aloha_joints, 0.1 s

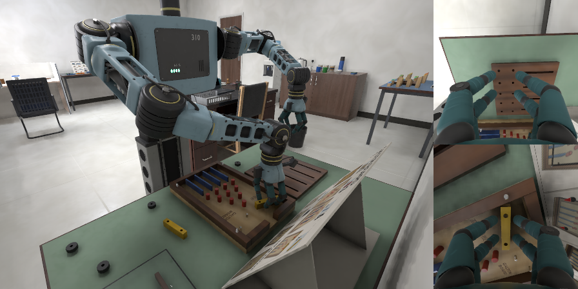R joints 62 1 -96 68 64 -74 95, 426 59 822, 1 -1 -100, 93 -37 2, 23, tips 19 -20 131, 19 20 131, -19 20 131, -19 -19 131. L joints 72 105 -99 129 76 -66 -156, 288 413 929, 0 0 -100, 100 -4 0, 30, tips 18 23 131, 19 -23 131, -19 -23 131, -19 23 131. Torso joints 781. Base. Camera 722 -417 1256, -68 61 -41, 67 74 -2
[1.253, 1.837, -1.732, 2.250, 1.328, -1.154, -2.719, 0.27, 0.018, 0.023, 0.131, 0.019, -0.023, 0.131, -0.019, -0.023, 0.131, -0.019, 0.023, 0.131, 1.076, 0.010, -1.678, 1.191, 1.121, -1.299, 1.653, 0.21, 0.019, -0.020, 0.131, 0.019, 0.020, 0.131, -0.019, 0.020, 0.131, -0.019, -0.019, 0.131, 0.781, 0.000, 0.000, 0.000]

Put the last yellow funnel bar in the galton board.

[1.253, 1.838, -1.731, 2.251, 1.329, -1.155, -2.719, 0.27, 0.018, 0.023, 0.131, 0.019, -0.024, 0.132, -0.019, -0.024, 0.131, -0.019, 0.023, 0.131, 1.115, 0.033, -1.680, 1.250, 1.148, -1.323, 1.639, 0.35, 0.019, -0.028, 0.131, 0.019, 0.028, 0.131, -0.019, 0.028, 0.131, -0.019, -0.028, 0.131, 0.780, 0.000, 0.000, 0.000]
